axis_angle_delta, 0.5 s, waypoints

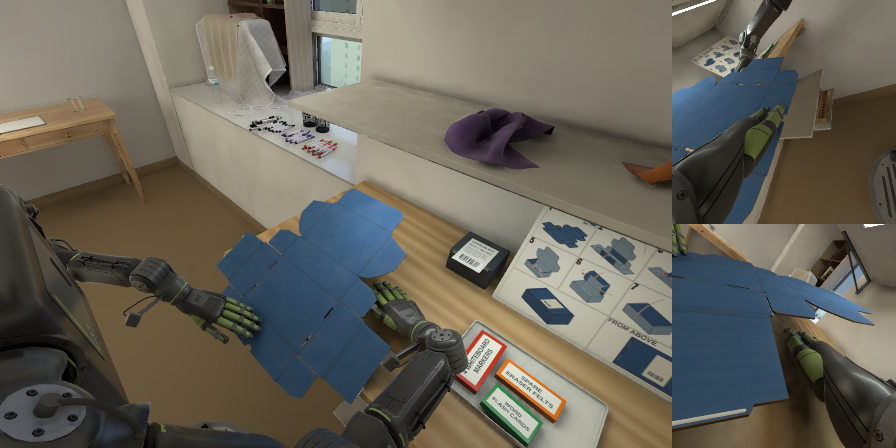R 587 -207 835, 13 34 -93, 36 86 36, 29, tips 56 104 74, 27 143 97, 4 153 102, -18 145 98, -40 121 88. L 276 75 813, 11 -15 -98, -57 80 -18, 29, tips 55 -104 74, 27 -143 97, 4 -153 102, -17 -145 97, -40 -120 88. Base. Camera 171 -451 1518, 55 57 -61, 72 -69 1

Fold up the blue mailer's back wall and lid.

right position: 2.7 8.3 -0.7; rotation: 0.90 -0.43 0.02 4.5; gripper: 2.9; thumb: 0.1 0.0 0.0; index: 0.0 0.0 0.0; middle: 0.0 0.0 0.0; ring: 0.0 0.0 0.1; little: 0.0 0.2 -0.3
left position: 0.0 0.0 0.0; rotation: 0.62 0.78 0.09 0.3; gripper: 2.9; index: 0.0 0.0 0.0; middle: 0.0 0.1 0.0; ring: -0.1 0.1 0.1; little: -0.1 -0.2 -0.3
base: 0.0 0.0 0.0
